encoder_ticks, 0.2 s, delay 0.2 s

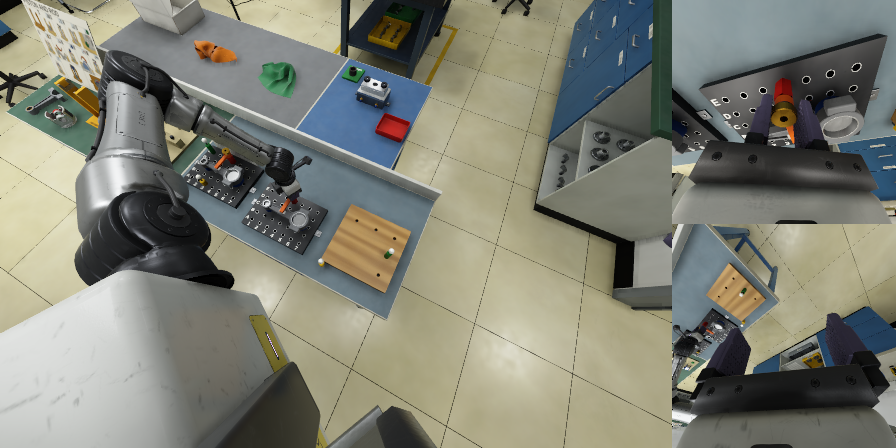R joints 117 29 -98 84 113 -98 55, 554 -145 565, 0 0 -100, 0 -100 0, 94. L joints 29 85 -80 113 58 -47 -135, 270 476 69, 1 0 -100, 6 -100 0, 29. Torso joints 491. Base. Head 57 69. Camera 190 47 794, 19 30 -93, 84 -54 0
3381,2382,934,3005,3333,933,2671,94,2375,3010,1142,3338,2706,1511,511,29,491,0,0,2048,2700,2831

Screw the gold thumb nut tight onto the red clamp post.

3381,2382,934,3005,3332,933,2671,94,2377,3009,1140,3340,2704,1511,430,0,491,0,0,2048,2699,2831
